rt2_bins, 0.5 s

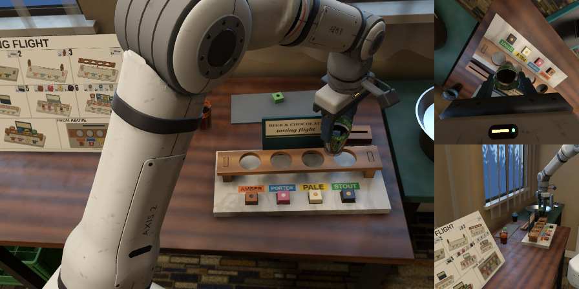R 580 -165 174, 0 0 -100, -93 38 0, 53. Base. Camera 31 -256 789, 52 37 -77, 47 -88 -10

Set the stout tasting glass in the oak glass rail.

0 139 110 108 129 128 124 154 128 128 128
